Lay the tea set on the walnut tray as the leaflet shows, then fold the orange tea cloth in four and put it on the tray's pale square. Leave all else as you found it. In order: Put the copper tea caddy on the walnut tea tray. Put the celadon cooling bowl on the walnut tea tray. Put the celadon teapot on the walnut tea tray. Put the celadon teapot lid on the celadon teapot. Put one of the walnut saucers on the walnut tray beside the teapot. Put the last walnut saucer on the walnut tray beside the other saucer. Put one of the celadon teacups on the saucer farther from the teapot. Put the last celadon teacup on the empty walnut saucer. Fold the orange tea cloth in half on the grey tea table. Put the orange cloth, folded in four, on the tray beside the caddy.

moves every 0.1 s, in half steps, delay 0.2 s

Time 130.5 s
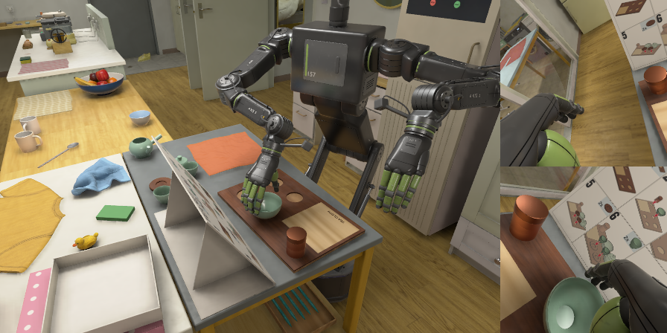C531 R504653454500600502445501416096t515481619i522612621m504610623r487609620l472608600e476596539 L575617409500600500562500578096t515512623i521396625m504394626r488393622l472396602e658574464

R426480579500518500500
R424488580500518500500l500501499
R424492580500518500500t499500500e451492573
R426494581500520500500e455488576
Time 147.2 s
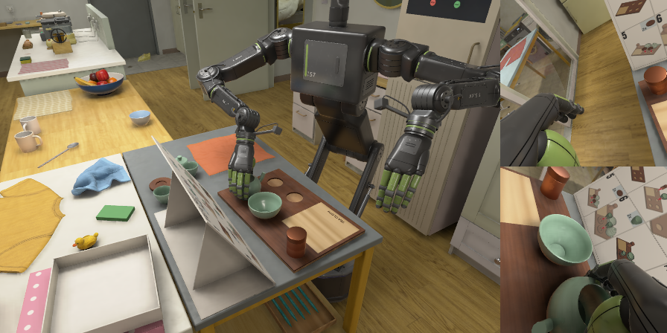C531 R490659480500600501481501402091t514493624i521600625m504599626r488594622l473595607e456596568 L575617409500600500562500578096t515512623i521396625m504394626r488393622l472396602e658574464

Rt500508502i499494501m500497500r500499500l500501500
Rt500499500i500501500m500501500r500501500
R499494504t500498499i500503500m500503500r500503500l500503499
R499480504t500497499i500504499m500505500r500505500l500504498
R500464502t500493497i500506497m500509498r500516498l500510494
R500448502t501494497r500513498
R500440502t501496498l499509495e490466498
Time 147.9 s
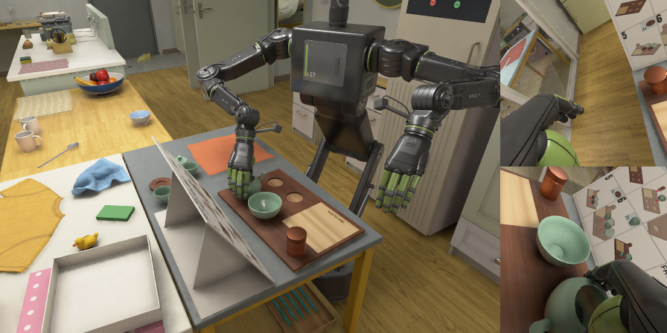C531 R490657480500600502481502402096t514490624i521603625m504603626r488598622l473597606e455596569 L575617409500600500562500578096t515512623i521396625m504394626r488393622l472396602e658574464

R500450502e493468495
R500464502l498505497
R500480502l499502499
hold
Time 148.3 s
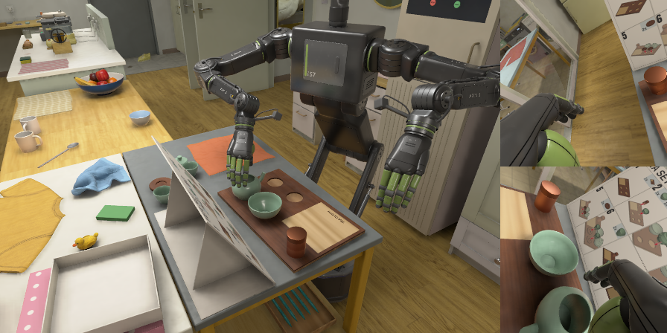C531 R490645480500600502481502402096t515485621i521605625m504610624r488610620l472607601e453589568 L575617409500600500562500578096t515512623i521396625m504394626r488393622l472396602e658574464

hold
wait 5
R490490512500502500500t500502502i500495501m500495502r500496502l500494504
R476482524500504500500t500510503i500488501m500488501r500489502l501489506
R454482543498506500500t500511503m500488501r500489502
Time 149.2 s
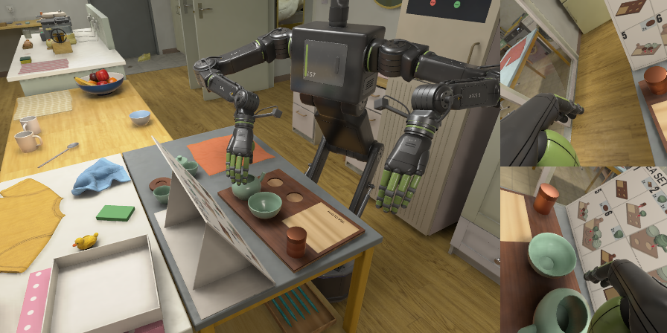C531 R490645480500600502481502402096t515485621i521605625m504610624r488610620l472607600e453588568 L575617409500600500562500578096t515512623i521396625m504394626r488393622l472396602e658574464

R438492556498510500500t500510502i500493499m500488500r500487500l501492504
R428500567500512500500t500511500i500493499m500487500r500488500l500493503
R423502570500512500500t500512500i500490500m500488500r500489500l500492503e484484583
R421504570500512500500t500511500i500489500m500488500r500488500l500490502
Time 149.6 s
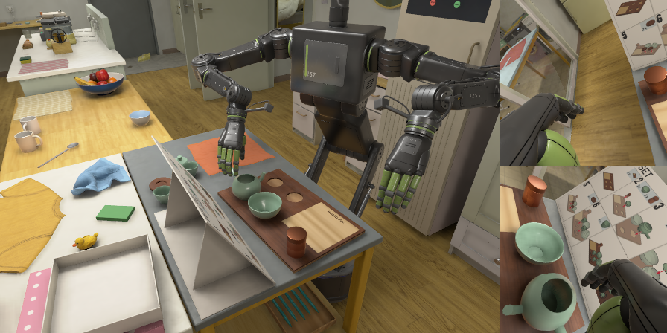C531 R479642489500600501475501403082t515496624i521591626m504595625r488595622l473596607e449586583 L575617410500600500562500578096t515512623i521396625m504394626r488393622l472396602e658574464

R421506570500512500500t500512500i500490500m500488500r500488500l500487501
R423506570500512500500t500512500i500496500m500495500r500494500l500495500
R421506572500512500500t500504500i500496500m500495500r500495500l500497500
R421506570500512500500t500503500l500498500
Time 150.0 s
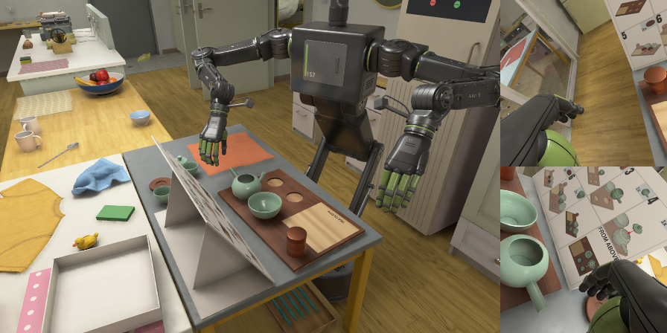C531 R462643504500600501466501406053t515511624i521579626m504579625r488580622l473581610e447583602 L575617409500600500562500578096t515512623i521396625m504394626r488393622l472396602e658574464

R421506572500512500500m500499500
R423506572500512500500t500512499i500493499m500497500e513478565
R423506570500512500500t500504500i500497500m500499500
R421506570500512500500t499500500i500501500
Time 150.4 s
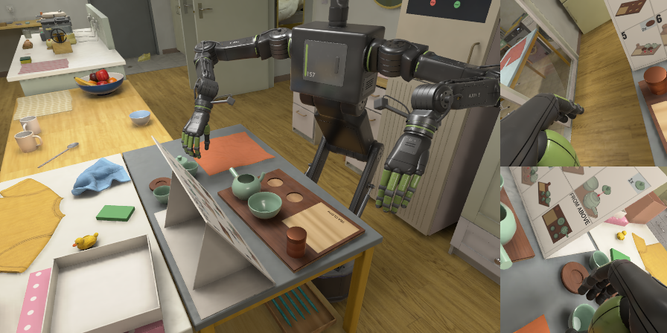C531 R447645518500600501459501409046t515515624i521576626m504577625r488578622l473579610e449581614 L575617410500600500562500578096t515512623i521396625m504394626r488393622l472396602e658574464

R423512570500512500500t500496500i500504500m500501500
R431516563500512500500
R440522553500510500500
R462528534500506500500
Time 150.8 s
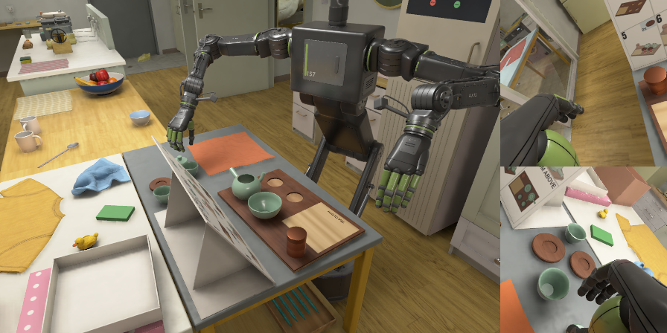C531 R430647533500600501451501413042t515519624i521575625m504576625r488577622l473579610e452577626 L575617410500600500562500578096t515512623i521396625m504394626r488393622l472396602e658574464

R481526519
R497516508
hold
R502498500
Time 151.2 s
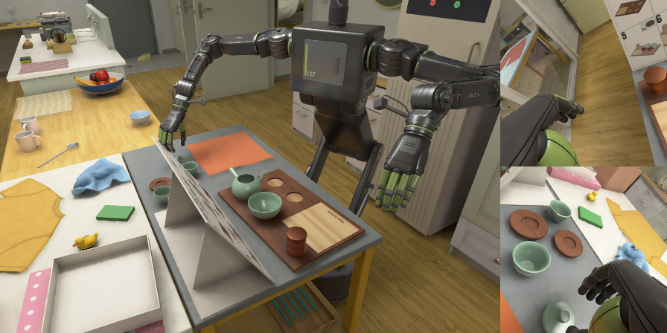C531 R421653541501600501447501416043t515518624i521576625m504576625r488577622l473579610e454578629 L575617410500600500562500578096t515512623i521396625m504394626r488393622l472396602e658574464

hold
hold
hold
hold
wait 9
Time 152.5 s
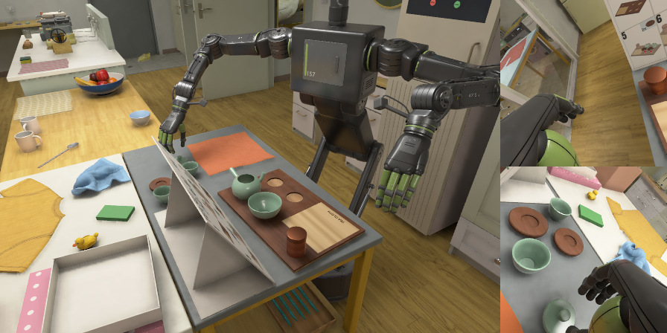C531 R421653541501600501447501415043t515518624i521576625m504576625r488577622l473579610e454578629 L575617410500600500562500578096t515512623i521396625m504394626r488393622l472396602e658574464

hold
R502512500
R504526499
R504534499
R504534501
R504532499
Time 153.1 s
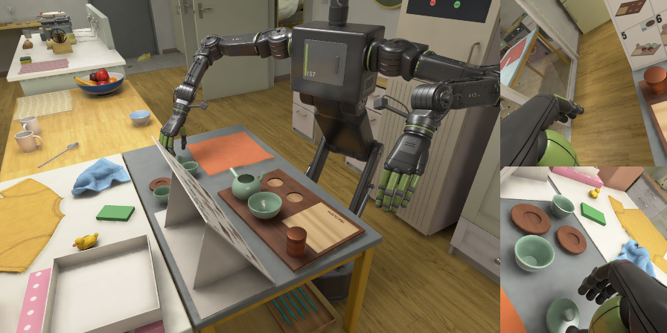C531 R421657540501600501447501415043t515518624i521576625m504576625r488577622l473579610e453579628 L575617410500600500562500578096t515512623i521396625m504394626r488393622l472396602e658574464

R504524501500502498500
R502512500
R502502500500500500500
hold
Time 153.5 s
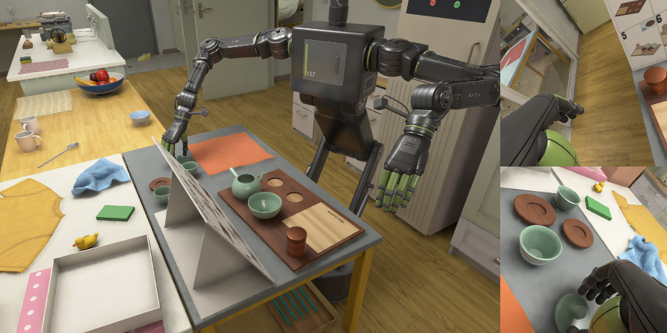C531 R422664540502600501446502416043t515518624i521576625m504576625r488577622l473579610e453581626 L575617410500600500562500578096t515512623i521396625m504394626r488393622l472396602e658574464

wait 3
R502498500
hold
hold
Rt500501500i500499500m500499500r500499500
Rt500505500i500495500m500495500r500495500l500496500
hold
Rt500504500i500496500m500495500r500495500
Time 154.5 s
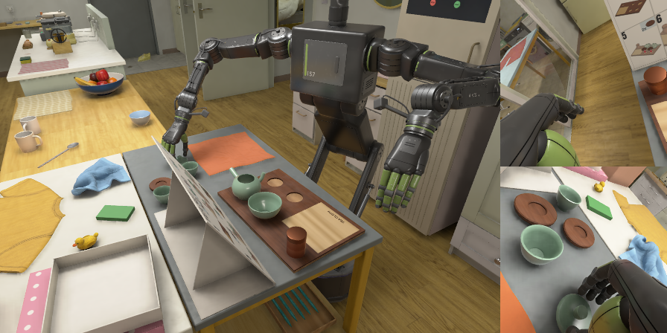C531 R422664540501600501446502416042t515518624i521575625m504576625r488577622l473579610e453581626 L575617410500600500562500578096t515512623i521396625m504394626r488393622l472396602e658574464

Rt500503500i500496500m500495500r500495500l500496500
Rt500503500i500496500m500495500r500495500l500496500
Rt500503500i500496500m500495500r500495500l500496500
Rt500503500i500496500m500495500r500495500l500495500
